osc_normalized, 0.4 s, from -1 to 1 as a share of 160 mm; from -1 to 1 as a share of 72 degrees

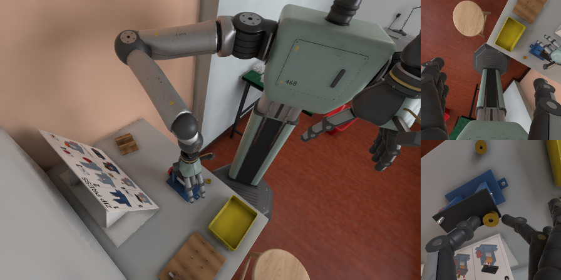R 376 -301 870, -1 1 -100, 73 68 0, 31, tips 0 -25 145, 23 87 140, 0 24 146, -23 87 140. L 409 39 1275, 0 0 -100, 0 -100 0, 126, tips 0 76 145, 23 -74 147, 0 -74 147, -23 -74 147. Base. Camera 746 -194 1560, -65 -9 -75, -28 95 13

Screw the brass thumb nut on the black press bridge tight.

[-0.003, 0.003, 0.001, 0.006, -0.008, 0.706, 0.48, 0.000, 0.000, 0.000, 0.000, 0.057, -0.039, 0.000, 0.000, 0.000, 0.000, 0.039, -0.029, 0.000, 0.000, 0.000, 0.000, 0.000, 0.000, -1.00, 0.000, 0.000, 0.000, 0.000, 0.000, 0.000, 0.000, 0.000, 0.000, 0.000, 0.000, 0.000, 0.000, 0.000, 0.000]
